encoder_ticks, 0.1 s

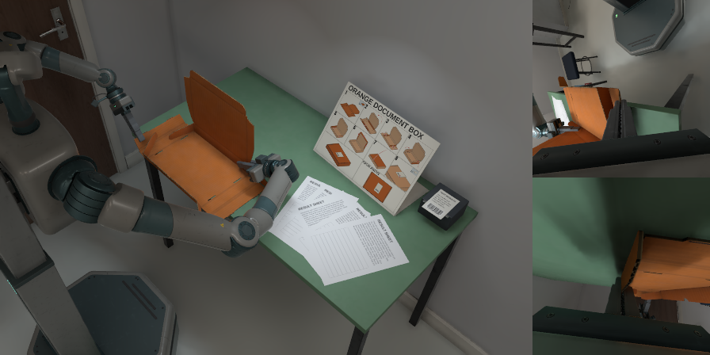R joints 49 34 -54 68 116 -68 -81, 675 -122 827, -1 87 -49, -100 0 2, 3. L joints 73 68 -100 115 111 -43 28, 475 240 840, 0 -65 -76, 0 76 -65, 2. Torso joints 708. Base. Camera -206 -1146 2223, 47 48 -74, 72 -70 1
2606,2439,1435,2819,3369,1275,1131,3,2883,2824,907,3351,3307,1560,2364,2,708,0,0,2048

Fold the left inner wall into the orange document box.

2595,2434,1432,2810,3362,1285,1122,0,3000,2741,840,3429,3060,1440,2690,0,706,0,0,2048
